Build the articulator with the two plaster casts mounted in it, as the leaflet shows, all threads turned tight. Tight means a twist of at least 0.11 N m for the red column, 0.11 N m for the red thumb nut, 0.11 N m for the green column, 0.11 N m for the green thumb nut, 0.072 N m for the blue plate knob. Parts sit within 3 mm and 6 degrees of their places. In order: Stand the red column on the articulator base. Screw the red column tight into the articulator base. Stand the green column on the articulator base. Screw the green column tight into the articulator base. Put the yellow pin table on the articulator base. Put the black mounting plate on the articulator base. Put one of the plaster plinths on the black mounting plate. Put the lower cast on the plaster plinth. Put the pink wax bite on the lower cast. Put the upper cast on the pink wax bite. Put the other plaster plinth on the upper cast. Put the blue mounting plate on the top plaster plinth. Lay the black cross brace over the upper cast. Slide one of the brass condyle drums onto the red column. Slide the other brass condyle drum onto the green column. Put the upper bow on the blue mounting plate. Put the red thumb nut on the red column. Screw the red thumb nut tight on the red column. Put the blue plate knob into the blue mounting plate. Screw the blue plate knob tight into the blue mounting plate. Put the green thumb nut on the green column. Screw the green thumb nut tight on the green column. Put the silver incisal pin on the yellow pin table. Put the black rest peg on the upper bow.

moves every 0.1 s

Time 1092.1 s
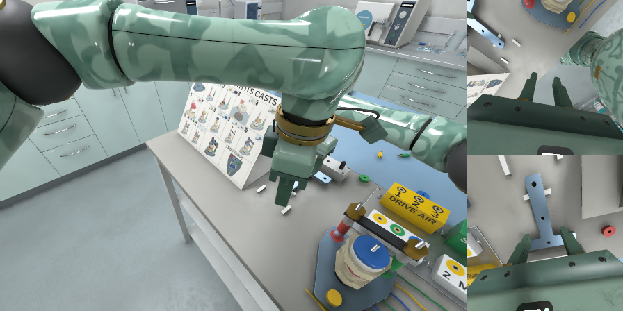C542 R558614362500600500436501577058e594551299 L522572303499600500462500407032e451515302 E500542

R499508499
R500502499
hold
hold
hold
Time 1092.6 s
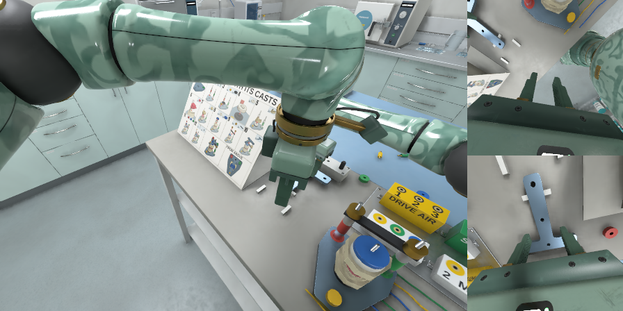C542 R558615362500600500436500577058e593552299 L522572303499600500462500407032e451515302 E500542

R502505500
R504510501500500501500
R503516502
R503519501e497507500
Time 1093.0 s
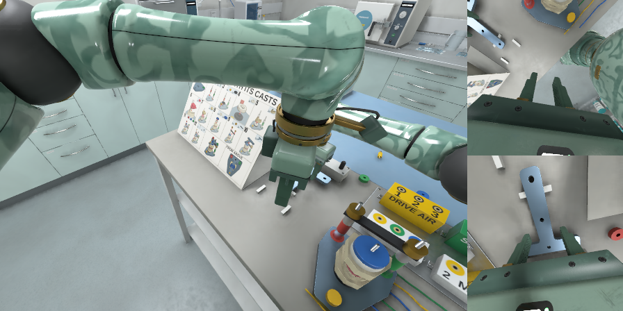C542 R560621362499600500436500577058e593555299 L522572303499600500462500407032e451515302 E500542

R501516500
R500509500
R500504500
hold
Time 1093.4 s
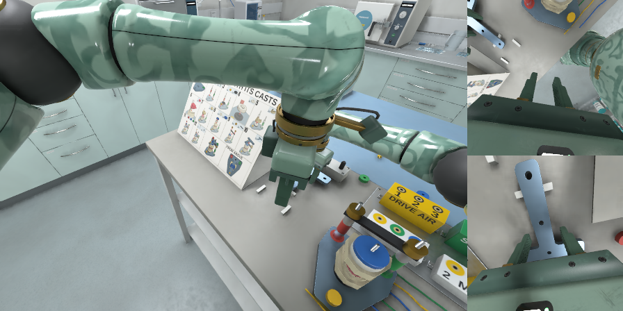C542 R560625362499600500436500577058e592557299 L522572303499600500462500407032e451515302 E500542

hold
R500499499500500500466
hold
hold
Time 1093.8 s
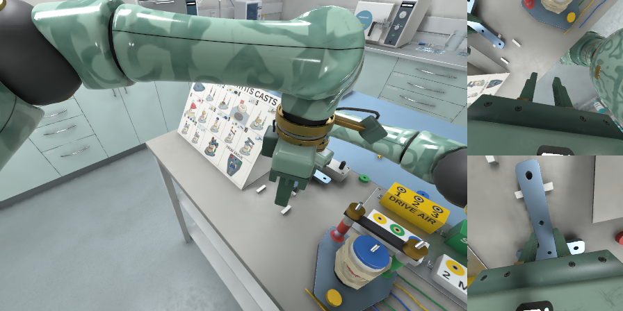C542 R560625362499600500436500577032e592557299 L522572303499600500462500407032e451515302 E500542

hold
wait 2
R500490499500500500490 L492500501
R500479497 L483500504
R499464488 L469501508
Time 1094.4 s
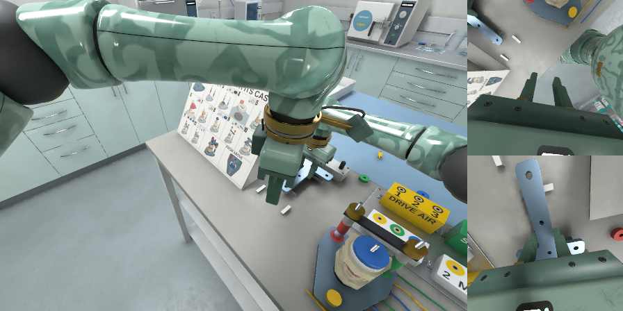C542 R560619361499600500436499577032e593555298 L517572305499600500462500407032e447515302 E500542

R499451479 L457501512
R500444471 L450501513
R501443467 L447501514
R501443466e522465486 L446502515
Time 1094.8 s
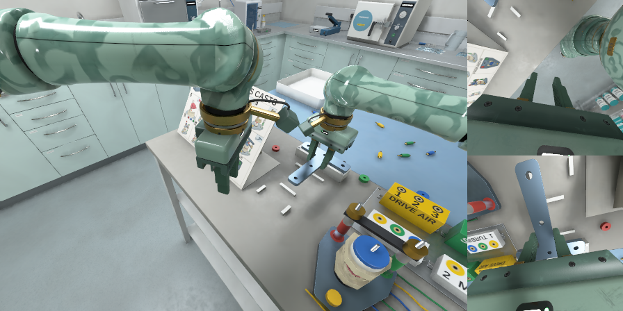C542 R560595349499600501436499577032e605543293 L495573311500600500462500407032e427517302 E500542

R500445467e518465485 L447502514
R501449470e514469486 L446502515
R501456474e510474488 L447501514
R500469481e506481491 L452501513
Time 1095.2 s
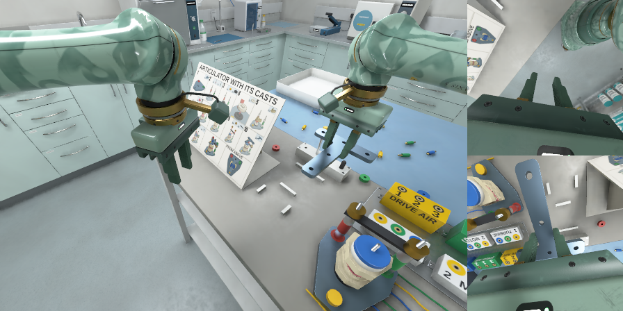C542 R560575337499600501436499577032e612529287 L473574317500600500463500407032e406521296 E500542

R500480489 L460501511
R501491494 L471501508
L483500505
R500499500 L493499502
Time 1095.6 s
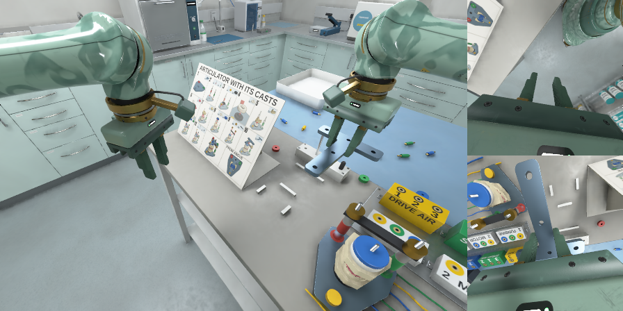C542 R560573335499600500436499577032e613527285 L462575321500600500462500407032e397524291 E500542

L498500500
hold
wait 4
L501499500
hold
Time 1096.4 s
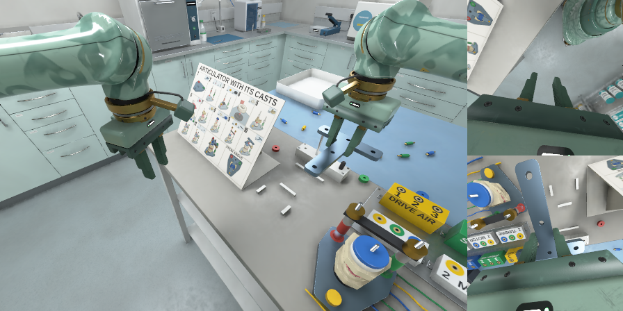C542 R560572335499600500436499577032e613526285 L462575321500600500462500407032e397524291 E500542

L500499499
hold
hold
B501501496
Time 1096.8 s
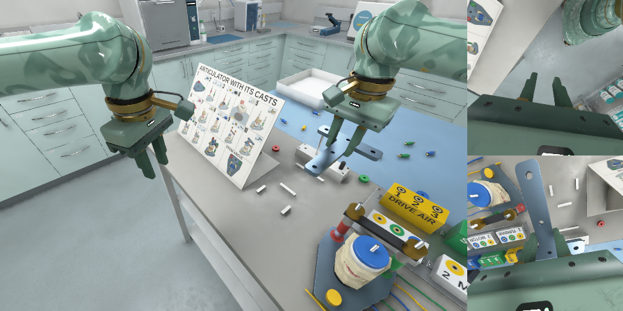C542 R560572335499600500436499577032e613526286 L462575321500600500462500407032e396524291 E500542

B503505485
B507510470
B511515455
B514518444
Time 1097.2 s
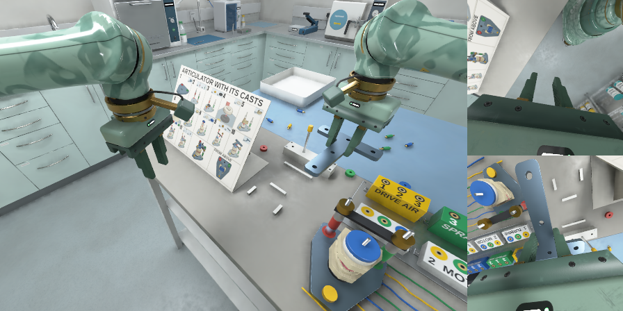C542 R560572335499600500436499577032e612526287 L462575321500600500462500407032e396524288 E500542

B515520435
B516521432
B516521433
B516520436
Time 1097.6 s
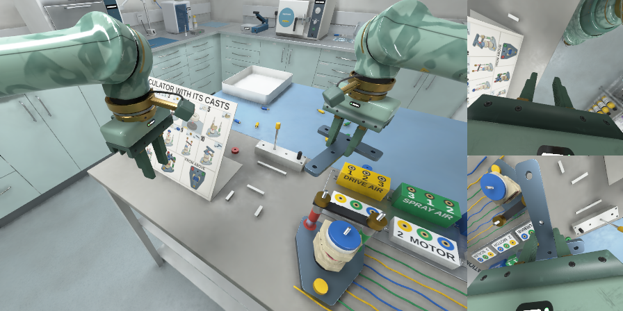C542 R560572335499600500436499577032e612526288 L462575321500600500462500407032e396524288 E500542

B514518444
B510514457
B506510471
B503504487
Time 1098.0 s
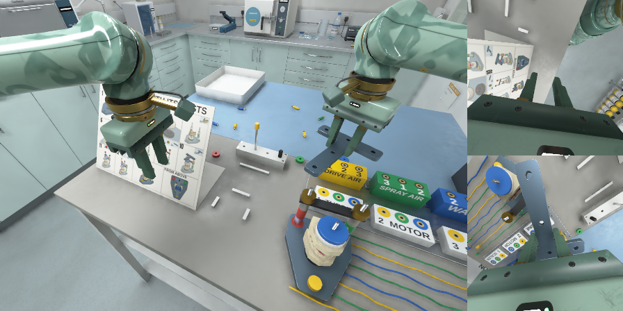C542 R560573335499600500436499577032e613526286 L462575321499600500462499407032e396524290 E500542

hold
hold
hold
hold
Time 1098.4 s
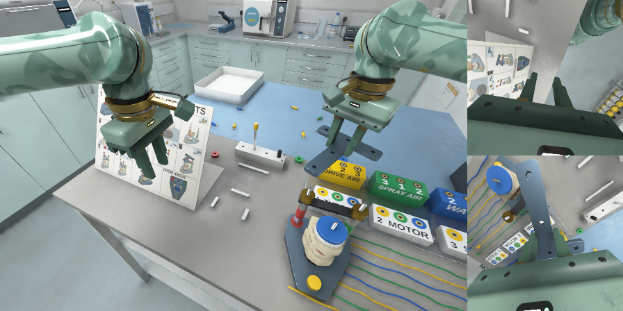C542 R560572335499600500436499577032e613526285 L462575321500600500462500407032e396524291 E500542

R497500491500498500500
R495501480500494500500
R491503465500488500500
R487504452500482500500
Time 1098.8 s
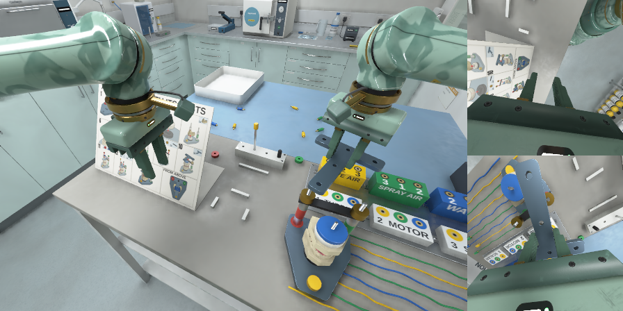C542 R557574324499600501427499568032e615527283 L462575321500600500462500407032e396524291 E500542

R485505444500477500500
R485507443499476500500
R487513451499480500500
R490518462499485500500
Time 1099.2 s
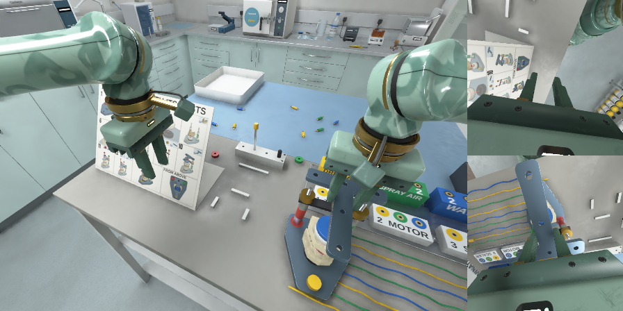C542 R551579302500600501409499541032e620529279 L462575321500600500462500407032e396524291 E500542

R495518478499491500500
R498515492
R500508499
hold
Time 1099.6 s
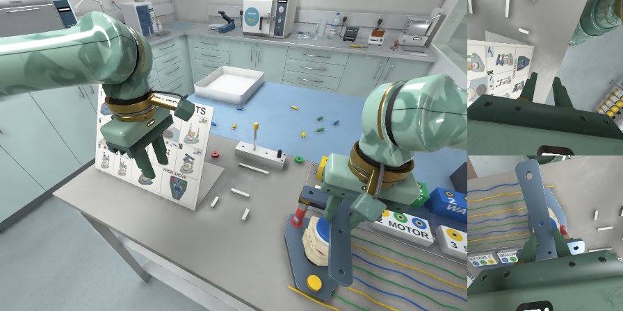C542 R550584298500600500407500537032e620533279 L462575321500600500462500407032e396524291 E500542

hold
hold
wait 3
R499499499
hold
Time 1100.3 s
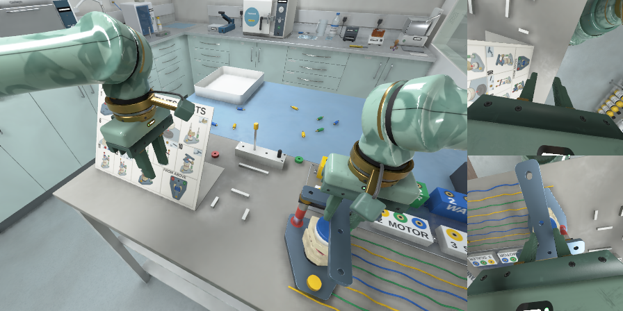C542 R550584299500600500407500537032e620533280 L462575321500600500462500407032e396524291 E500542

hold
hold
R503499505
R506500511500501500500
R508502516
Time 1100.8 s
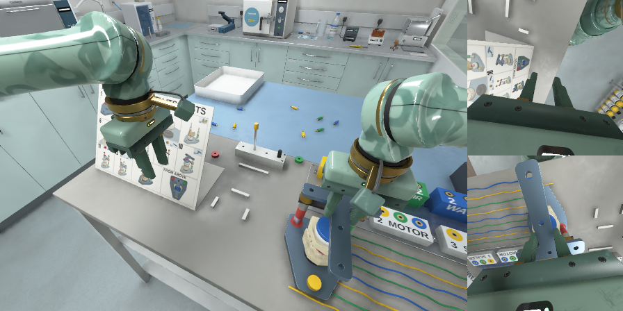C542 R551585301499600500407500537032e620533279 L462575321500600500462500407032e397524291 E500542

R508504518
R505504511501501500500
R501504503
hold
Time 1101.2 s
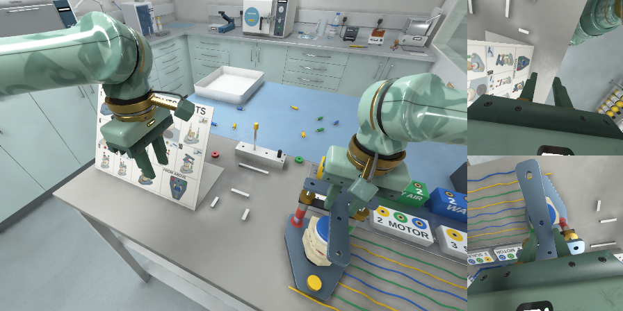C542 R554587306499600500408499538032e621536279 L462575321500600500462500407032e396524291 E500542

R500501499
R500501499
R500502499
R500502499
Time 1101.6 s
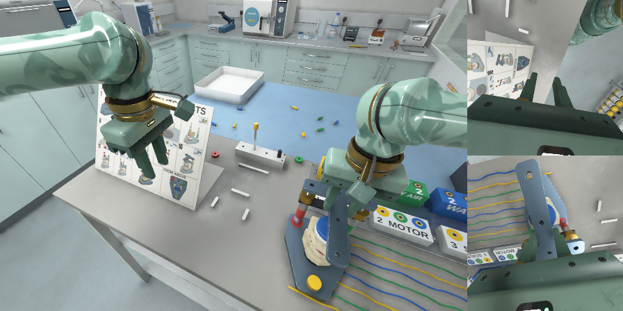C542 R554588306499600500408499538032e621536279 L462575321500600500462500407032e396524291 E500542

R500502500
R500501500
hold
hold
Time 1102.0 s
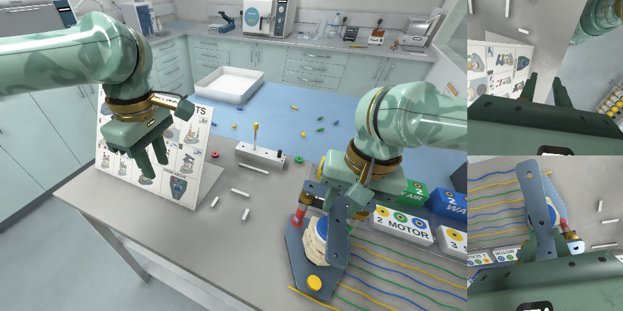C542 R554589306499600500408499538032e621537279 L462575321500600500462500407032e396524291 E500542

R500503499
R500507499
R500508499
R500506500
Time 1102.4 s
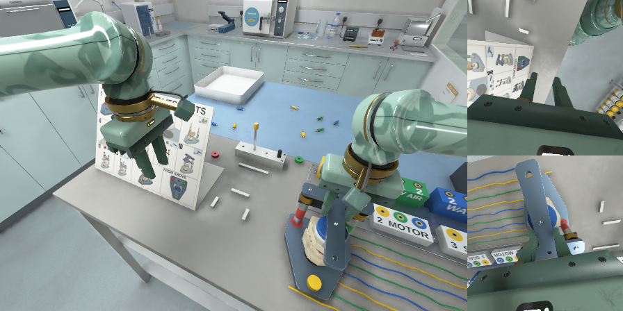C542 R554592306499600500408499538032e621538279 L462575321500600500462500407032e396524291 E500542

R500504500
R500503500
R500501499
hold
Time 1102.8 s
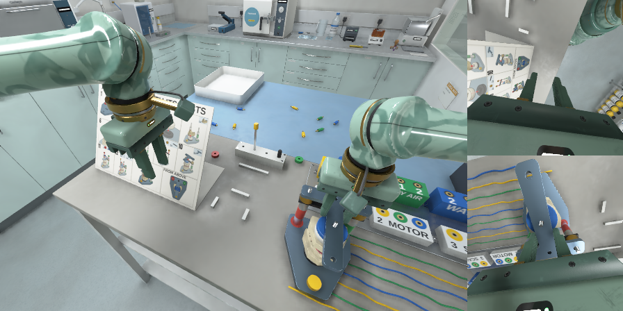C542 R554593306500600500408499538032e621539279 L462575321500600500462500407032e396524291 E500542

hold
R500500499500500500514
hold
hold
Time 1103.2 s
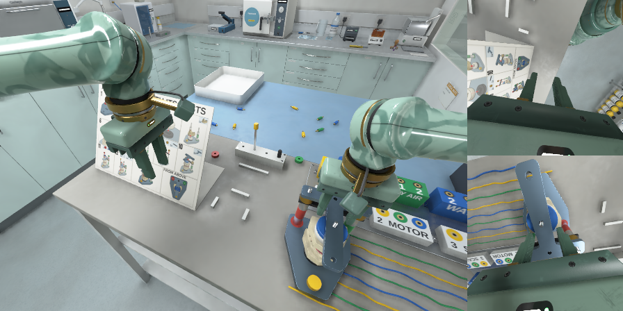C542 R554593306500600500408499538046e621539279 L462575321500600500462500407032e396524291 E500542

hold
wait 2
R500492500
R502483501499500500500
R511474507498502501500
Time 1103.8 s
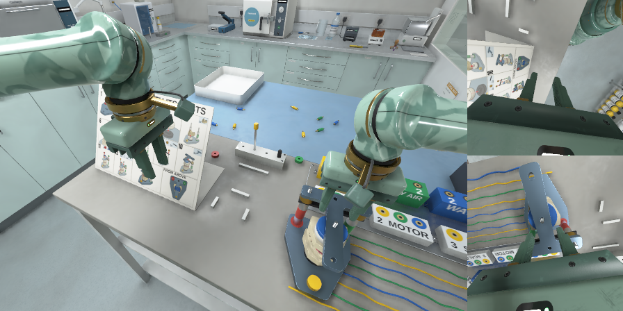C542 R555589306499600499408500539046e621537279 L462575321500600500462500407032e397524291 E500542

R523471513497504502504
R535480519495505503500
R542495524494506503500
R545505527494507503500
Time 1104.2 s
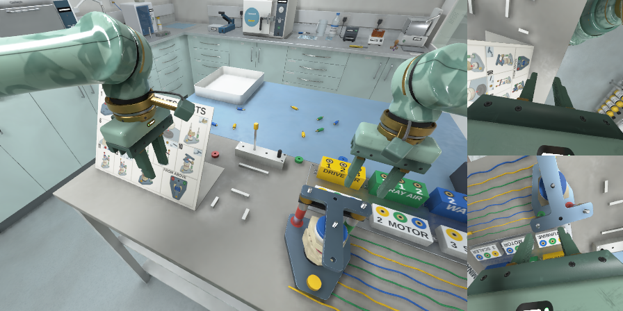C542 R570582316494600492411498546050e626535272 L462575321500600500462500407032e396524291 E500542

R545510527494507503500
R546512526494507503500
R545512525494506503500
R540510523495505502500
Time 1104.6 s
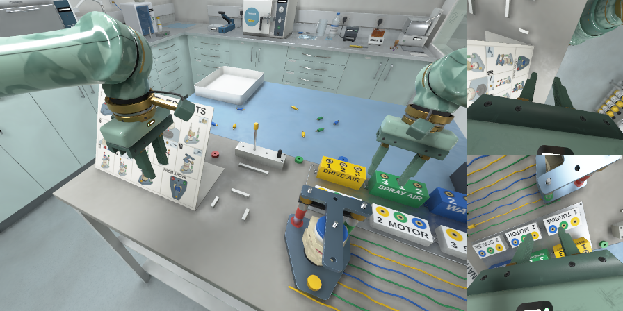C542 R591587327487598483417499555050e627539270 L462575321500600500462500407032e396524291 E500542

R534509520496504501500
R524507515
R515505509499501499500
hold
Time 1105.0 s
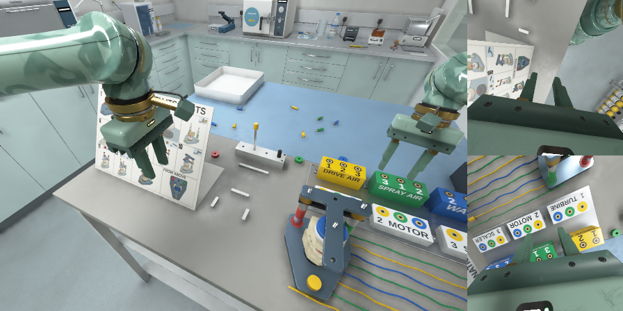C542 R600590332486597480418500558050e625540273 L462575321500600500462500407032e396524291 E500542

R501500500
hold
hold
B501502503
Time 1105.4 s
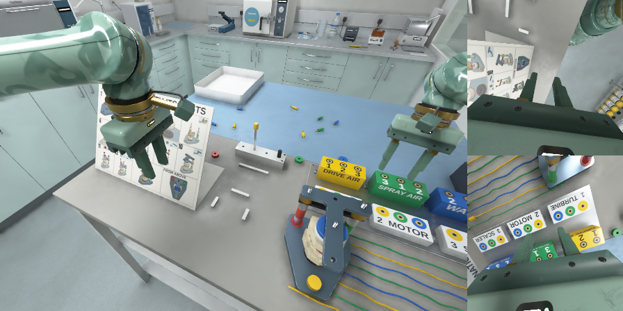C542 R600590332486597480418500558050e625540273 L462575321500600500462500407032e396524291 E500542

B505509510
B511518520
B515527530
B518532537
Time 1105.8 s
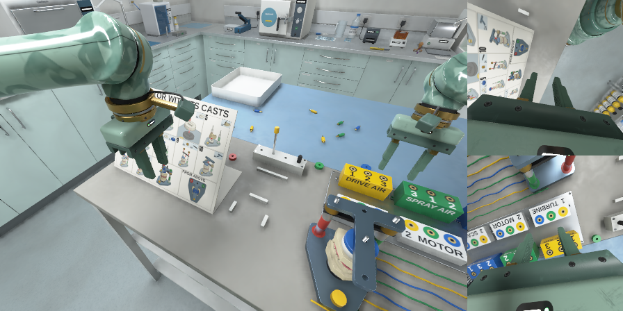C542 R600590332486597480418500558050e628540270 L462575321499600500462500407032e399524291 E500542

R498499500 B520535541
B520535541
B518532536
B515527530
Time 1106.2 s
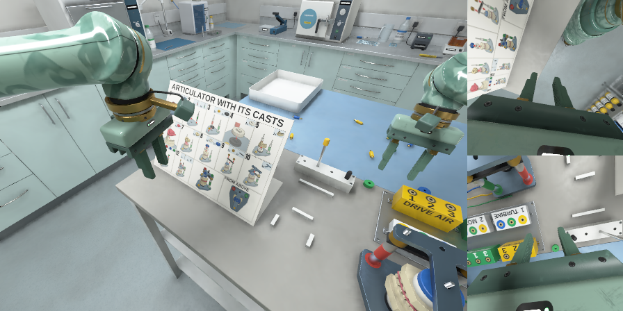C542 R600590332486597480418501558050e628540271 L462575321500600500462500407032e399524291 E500542

B510518521
B505509511
B503504505
B505506508
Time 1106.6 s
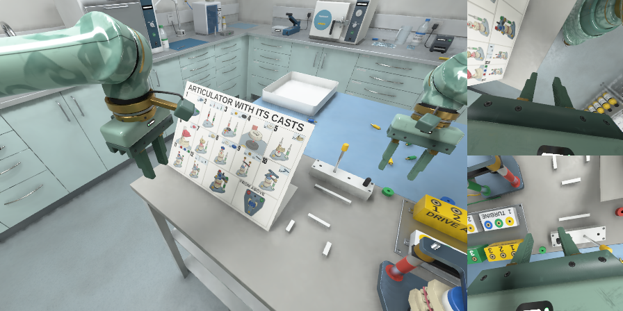C542 R600590333486597480418500558050e625540273 L462575321499600500462500407032e396524292 E500542

B510511515
B515516522
B519520528
B521523531
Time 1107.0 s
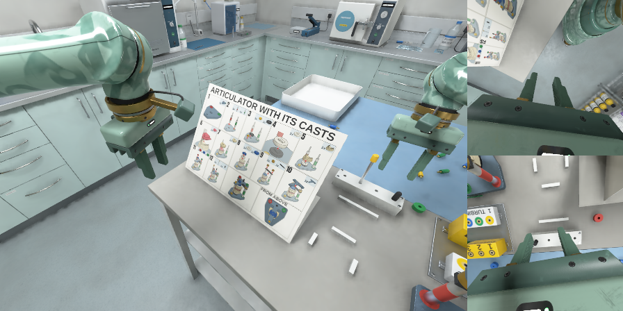C542 R600590332486597480418500558050e627540271 L462575321499600500462500407032e399524291 E500542

B522524533
B522524533
B521523532
B519521528
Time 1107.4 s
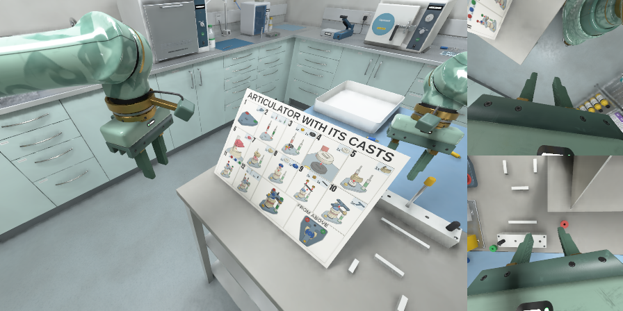C542 R600590332486597480418500558050e627540271 L462575321500600500462500407032e399524291 E500542

B515517522
B511512517
B506507510
hold
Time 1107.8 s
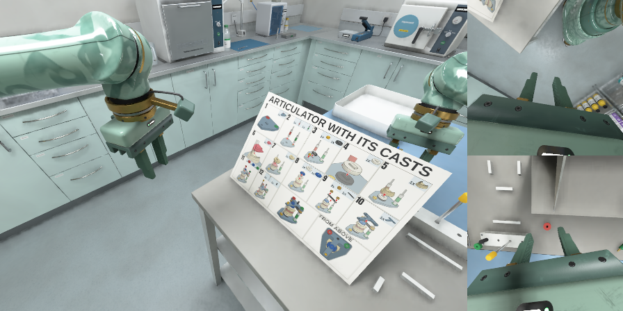C542 R600590332486597480418501558050e626540273 L462575321500600500462500407032e397524291 E500542

hold
hold
hold
hold
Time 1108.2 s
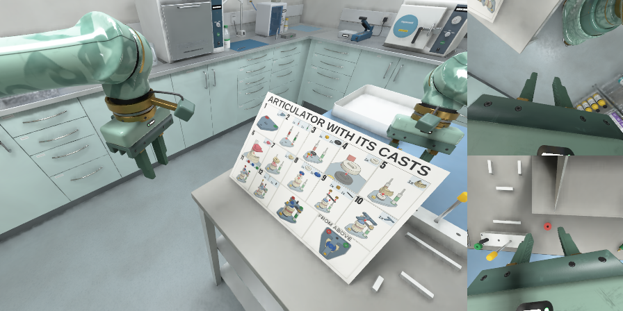C542 R600590332486597480418500558050e625540273 L462575321500600500462500407032e396524291 E500542

hold
hold
R500507499500502500500
R499518500500505500500
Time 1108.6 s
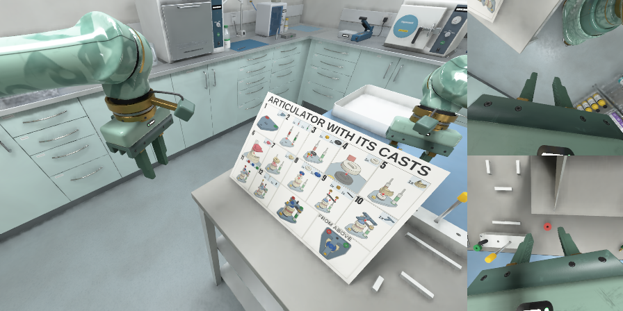C542 R600592333486597480420500560050e625541273 L462575321500600500462500407032e396524291 E500542

R499532500500509500500
R500543501501514500500
R500545501501515500500
R499541500500513500500
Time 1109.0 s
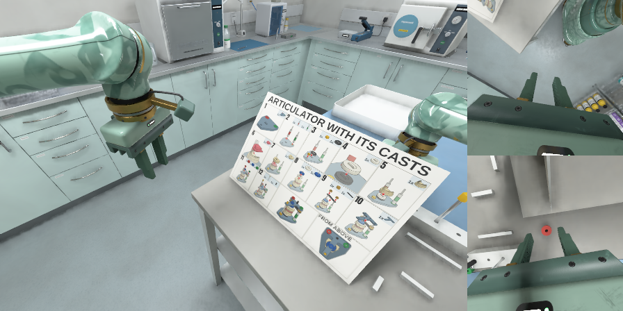C542 R600610333482597483433500574050e626548272 L462575321500600500462500407032e396524291 E500542

R499528500500507500500
R500516500501503500500
R500507499
R500502499
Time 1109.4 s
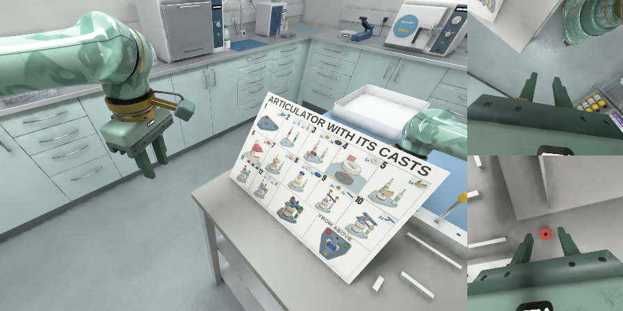C542 R600617333481597485437500577050e626552272 L462575321500600500462500407032e396524291 E500542

hold
hold
hold
R501505500
R503511500
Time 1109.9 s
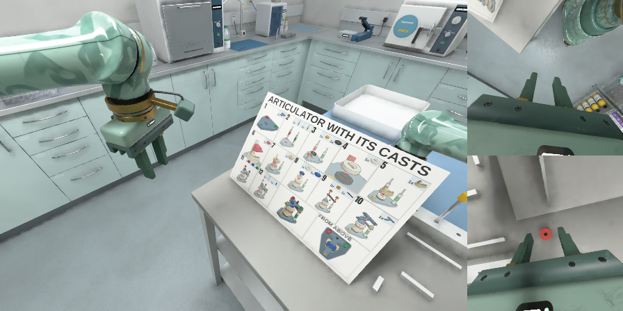C542 R600619333481597485437500577050e625552272 L462575321500600500462500407032e397524291 E500542

R503517500500500501500
R501520500
R500516500
R500509500
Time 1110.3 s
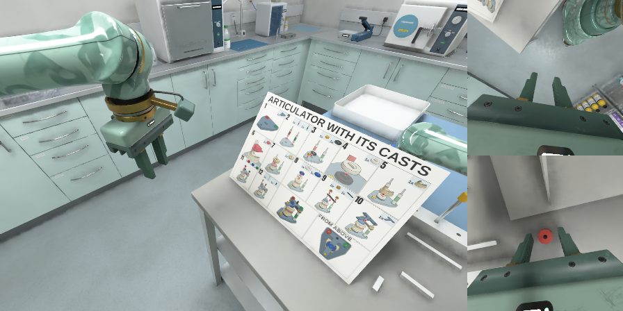C542 R601626333481597485436499577050e624556273 L462575321500600500462500407032e396524291 E500542

R500504500
hold
R500500499
R500500499500500500472
hold
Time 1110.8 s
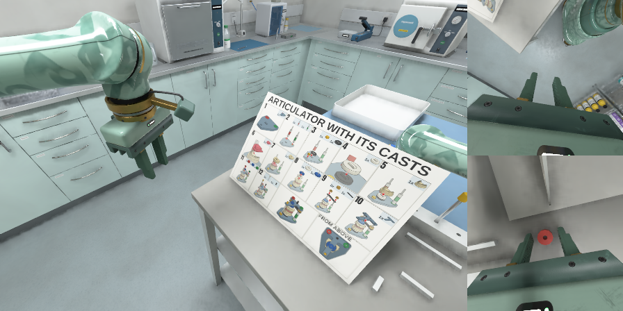C542 R601627333481597485436499577045e624557273 L462575321500600500462500407032e396524291 E500542

hold
hold
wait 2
R500491500500500500490
R500481500
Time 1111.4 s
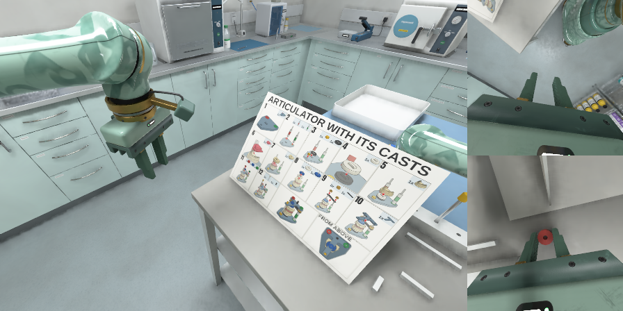C542 R601626333481597485436499577029e624556273 L462575321500600500462500407032e396524291 E500542

R500466500
R500454499e505479499
R500446499e505475498
R501443499e503476500
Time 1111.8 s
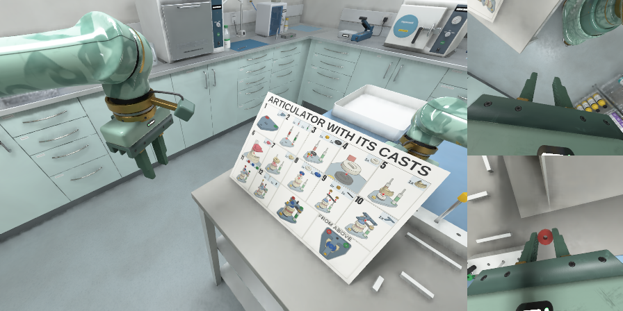C542 R601607333481597485437499577028e627548271 L462575321500600500462500407032e396524291 E500542

R500443500e501477500
R500445500
R500449500
R500457500
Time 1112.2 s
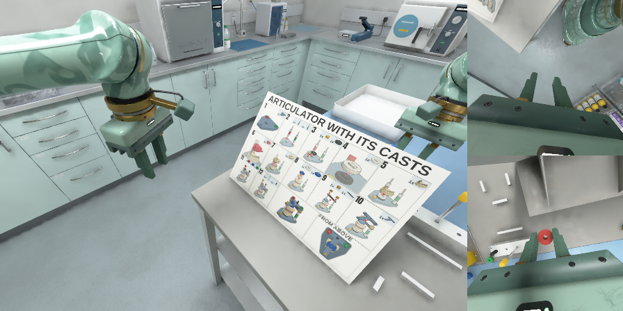C542 R601583333480597485437499577028e627538271 L462575321500600500462500407032e396524291 E500542

R500470500
R500481500
R500491499
R500497499
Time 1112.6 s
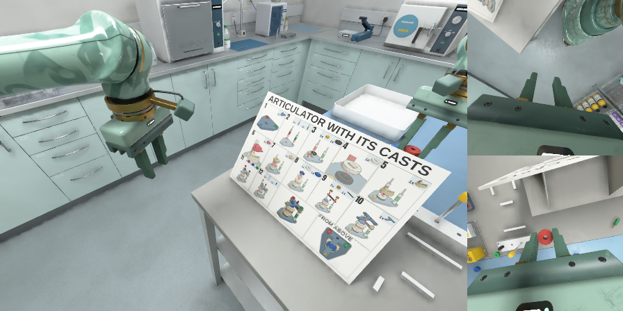C542 R601574333480597485437499577028e626534272 L462575321500600500462500407032e396524291 E500542

hold
hold
hold
B496496494
B489489484
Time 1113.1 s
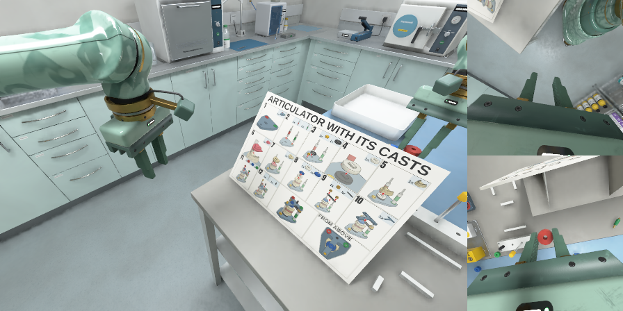C542 R601574333481597484436500577028e627533271 L462575320500600500462500407032e397524290 E500542

R503500498500500500500 B482482474
B477476465
B474473460
B473472459
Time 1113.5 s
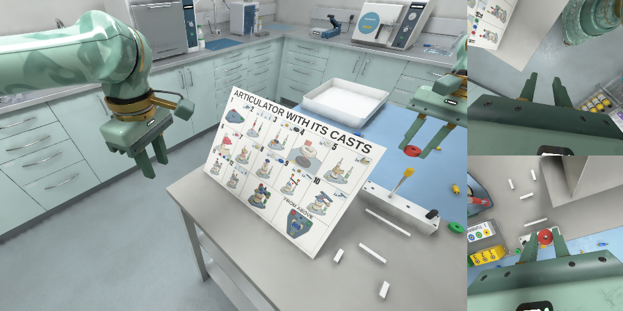C542 R601574333480597484436500577028e625533272 L462574321500600500462500407032e396524291 E500542

B473473460
B477477466
B482482473
B489488484
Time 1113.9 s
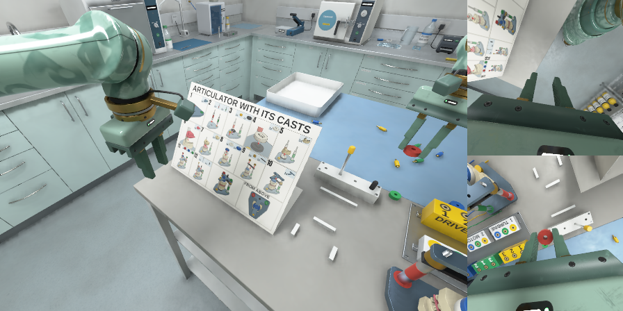C542 R601574334480597485437499577028e625534273 L461574321499600500462500407032e396524292 E500542

B496494493
B496494492
B492487484
R502499497 B487478474
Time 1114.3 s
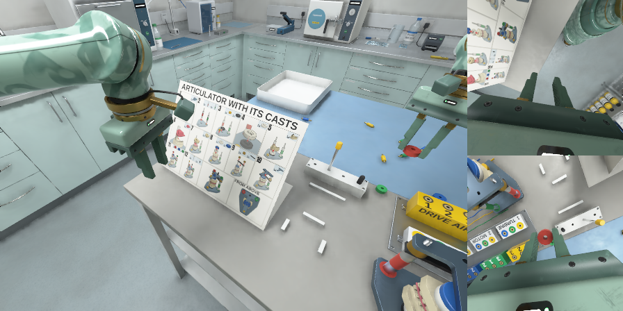C543 R602574333481597484436501577028e627533271 L462575320500600499462499407032e398524290 E500542

B482471465
B480468461
B479467460
B480468462
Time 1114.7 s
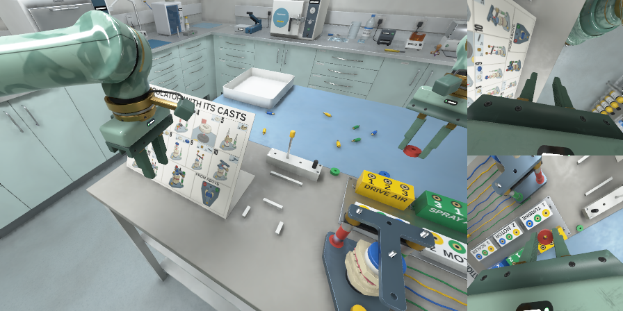C542 R601574333480597484436500577028e626533272 L462575320500600500462499407032e396524291 E500542

B483473467
B488480475
B493488484
B497495494
